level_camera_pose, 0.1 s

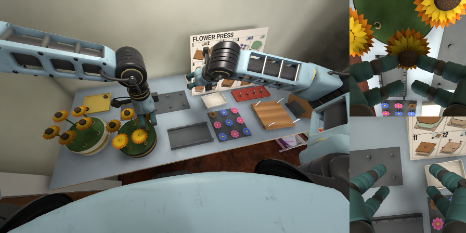R 106 367 387, -7 84 54, 99 0 13, 58, tips 19 -37 131, 19 37 131, -19 37 131, -19 -37 131. L -100 393 229, 0 100 0, -24 0 97, 18, tips 19 17 108, 19 -17 108, -19 -12 106, -19 13 106. Base. Camera 549, 0 86 51, 100 0 0
R526592347493584554599500513058t500500500i500500500m500500500r500500500 L475598307500600500476500597018t500500500i500500500m500500500r500500500 B500500500

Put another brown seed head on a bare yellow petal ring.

L475597307500600500476500597003t500497498i500505497
